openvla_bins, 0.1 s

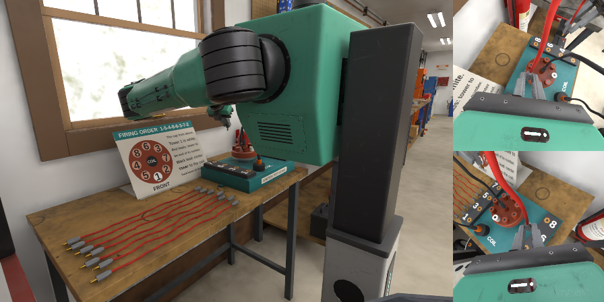R 198 -137 1329, -66 74 15, -7 -25 97, 14. L 1 -131 1200, 32 55 77, 89 10 -45, 14. Base. Camera 446, -3 -97 -26

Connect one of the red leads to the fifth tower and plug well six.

130 141 135 127 128 129 0 136 134 140 130 128 127 1 128 128 128
